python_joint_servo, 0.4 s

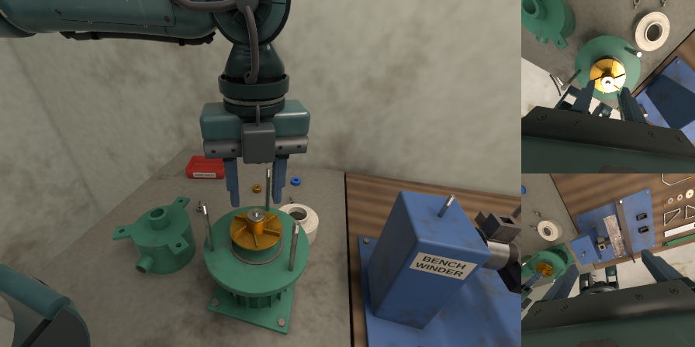R joints 152 29 -123 76 -41 107 -142, 423 -201 381, 0 0 -100, 0 -100 0, 110. L joints 138 38 -107 118 -52 87 -79, 332 124 221, 1 0 -100, 47 -88 0, 45. Torso joints 293. Base. Head 21 34. Camera 112 32 419, 77 30 -57, 36 -93 0
right.servo_j([2.647, 0.508, -2.144, 1.321, -0.719, 1.865, -2.476])
right.gripper.move(0.110)
left.servo_j([2.403, 0.667, -1.863, 2.055, -0.900, 1.515, -1.385])
left.gripper.move(0.045)
torso.move(0.293)
base.move(0.000, 0.000, 0.000)
head.move(0.369, 0.601)

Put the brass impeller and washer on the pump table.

right.servo_j([2.648, 0.507, -2.144, 1.318, -0.719, 1.866, -2.477])
left.servo_j([2.392, 0.671, -1.878, 2.074, -0.917, 1.490, -1.380])
